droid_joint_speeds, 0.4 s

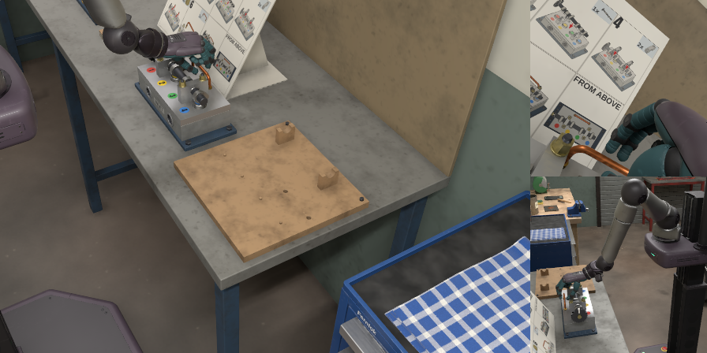R joints -41 61 -25 115 20 -46 23, 578 114 97, 41 0 -91, 91 -8 41, 17, tips 15 31 124, 24 63 125, 6 63 125, -10 40 66, -22 39 59. Torso joints 853. Base. Camera -12 -1066 971, 41 60 -69, 84 -53 3

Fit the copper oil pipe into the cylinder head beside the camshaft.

[-0.21, -0.51, -0.15, 0.41, 0.01, 0.10, -0.11, 0.38, 0.000, -0.053, 0.000, 0.000, 0.051, 0.000, 0.000, 0.055, 0.000, 0.000, 0.000, 0.000, 0.000, 0.000, 0.000, 0.000, 0.000, 0.000, 0.000]
